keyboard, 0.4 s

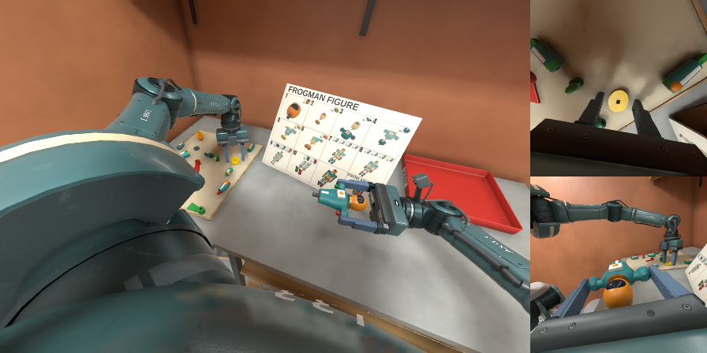R 181 369 303, -98 -4 20, 20 -1 98, 102. L -118 506 628, 2 99 -14, 99 0 17, 50. Base. Head 47 44. Camera 527, 0 69 72, 100 0 0

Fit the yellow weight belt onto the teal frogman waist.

R> x10 L> x40
